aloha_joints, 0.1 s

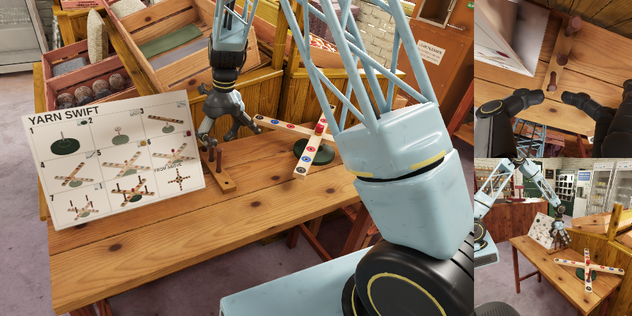R joints -20 36 -22 107 22 42 55, 693 45 134, -2 3 -100, 34 -94 -3, 28, tips 0 -27 158, 30 124 157, 0 24 160, -30 124 157. Torso joints 515. Base. Camera -56 326 705, 72 -33 -62, -37 -93 6
[-0.357, 0.632, -0.390, 1.869, 0.389, 0.731, 0.960, 0.18, 0.000, -0.027, 0.158, 0.030, 0.124, 0.157, 0.000, 0.024, 0.160, -0.030, 0.124, 0.157, 0.515, 0.000, 0.000, 0.000]

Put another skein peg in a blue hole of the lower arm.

[-0.355, 0.631, -0.385, 1.870, 0.393, 0.728, 0.957, 0.18, 0.000, -0.027, 0.158, 0.030, 0.124, 0.157, 0.000, 0.024, 0.160, -0.030, 0.125, 0.157, 0.515, 0.000, 0.000, 0.000]
